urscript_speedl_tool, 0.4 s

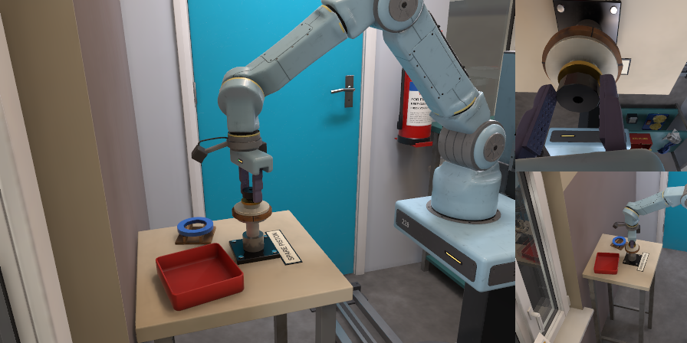R -35 305 801, -1 100 0, -48 0 88, 43. Camera 442, -1 32 95, 100 4 0

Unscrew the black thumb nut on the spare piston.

speedl(in_tool([-0.006, -0.005, 0.000, 0.00, -0.01, 0.25]), a=5)
rq_move(161)
